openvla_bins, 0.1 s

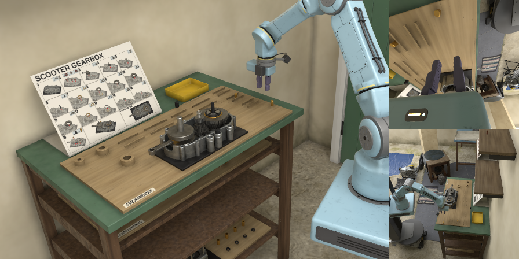R 260 -155 1687, 7 86 50, 68 32 -66, 25. Camera 847, -8 -86 -50

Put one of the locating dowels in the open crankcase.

135 132 140 128 128 128 90
